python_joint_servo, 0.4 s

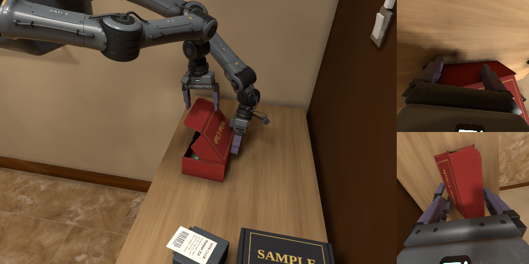R joints 76 -23 -89 51 -84 -22 67, 450 194 243, 14 2 -99, -99 -9 -15, 94. L joints 70 24 -126 41 -30 39 -48, 576 268 43, -1 -41 -91, 10 -91 41, 90. Torso joints 593. Base. Camera 776 -717 797, -28 77 -57, 93 37 4
right.servo_j([1.332, -0.407, -1.546, 0.884, -1.460, -0.378, 1.172])
right.gripper.move(0.094)
left.servo_j([1.215, 0.426, -2.204, 0.708, -0.532, 0.675, -0.829])
left.gripper.move(0.090)
torso.move(0.593)
base.move(0.000, 0.000, 0.000)

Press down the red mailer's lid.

right.servo_j([1.351, -0.374, -1.573, 0.927, -1.458, -0.339, 1.207])
left.servo_j([1.215, 0.391, -2.210, 0.685, -0.535, 0.683, -0.825])
base.move(0.001, 0.004, 0.013)
